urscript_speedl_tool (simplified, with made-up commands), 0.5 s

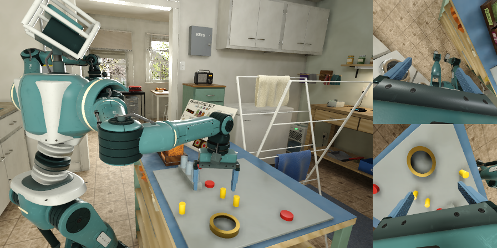R 101 361 605, -1 100 2, -100 -1 -3, 110. L -493 182 1179, 0 100 0, 87 0 -49, 110. Base. Camera 469, 1 25 97, 100 -3 0

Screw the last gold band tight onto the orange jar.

right: speedl(in_tool([0.108, -0.034, 0.098, -0.01, 0.01, -0.27]), a=5)
right: rq_move(0)
left: speedl(in_tool([0.000, 0.000, 0.000, 0.00, 0.00, 0.00]), a=5)
left: rq_move(0)
set_base([0.000, 0.000, 0.000])
